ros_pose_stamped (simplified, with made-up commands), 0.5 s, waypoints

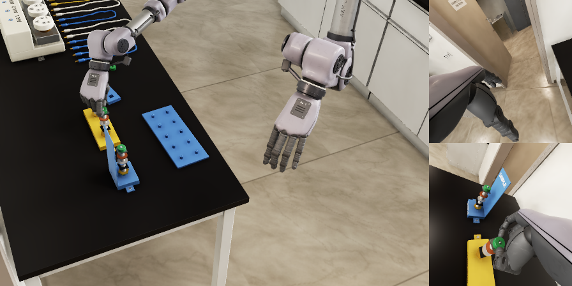R 413 -360 126, -2 0 -100, 93 37 -2, 10, tips 14 28 108, 22 62 110, 5 44 63, -12 42 56, -28 39 51. L 494 296 420, 0 0 -100, -100 0 0, 96, tips 15 12 123, 26 -105 124, 5 -106 125, -16 -106 122, -40 -102 103. Base. Camera 1338 602 1285, -62 -36 -70, -55 84 5
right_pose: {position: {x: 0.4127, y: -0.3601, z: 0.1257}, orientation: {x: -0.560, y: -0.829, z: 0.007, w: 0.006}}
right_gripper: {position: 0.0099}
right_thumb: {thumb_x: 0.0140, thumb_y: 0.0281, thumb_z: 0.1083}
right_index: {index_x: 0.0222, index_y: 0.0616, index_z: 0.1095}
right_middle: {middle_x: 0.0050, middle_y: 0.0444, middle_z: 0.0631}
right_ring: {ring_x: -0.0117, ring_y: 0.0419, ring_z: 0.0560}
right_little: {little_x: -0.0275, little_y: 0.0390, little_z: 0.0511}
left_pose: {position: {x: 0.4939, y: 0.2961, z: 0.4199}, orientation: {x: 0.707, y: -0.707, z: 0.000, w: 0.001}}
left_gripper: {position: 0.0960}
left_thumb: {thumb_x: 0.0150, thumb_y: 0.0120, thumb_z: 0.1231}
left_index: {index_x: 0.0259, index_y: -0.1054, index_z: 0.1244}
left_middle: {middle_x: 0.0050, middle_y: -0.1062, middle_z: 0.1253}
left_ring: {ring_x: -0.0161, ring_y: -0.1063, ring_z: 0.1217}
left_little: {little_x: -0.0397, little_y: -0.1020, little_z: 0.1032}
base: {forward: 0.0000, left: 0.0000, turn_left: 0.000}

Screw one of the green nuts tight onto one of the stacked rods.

right_pose: {position: {x: 0.4104, y: -0.3616, z: 0.1258}, orientation: {x: -0.897, y: -0.442, z: 0.006, w: 0.001}}
right_gripper: {position: 0.0000}
right_thumb: {thumb_x: 0.0165, thumb_y: 0.0343, thumb_z: 0.1060}
right_index: {index_x: 0.0222, index_y: 0.0553, index_z: 0.1067}
right_middle: {middle_x: 0.0050, middle_y: 0.0445, middle_z: 0.0629}
right_ring: {ring_x: -0.0117, ring_y: 0.0429, ring_z: 0.0560}
right_little: {little_x: -0.0275, little_y: 0.0400, little_z: 0.0510}
left_pose: {position: {x: 0.4943, y: 0.2962, z: 0.4201}, orientation: {x: 0.707, y: -0.707, z: 0.000, w: 0.000}}
base: {forward: 0.0001, left: 0.0000, turn_left: 0.000}
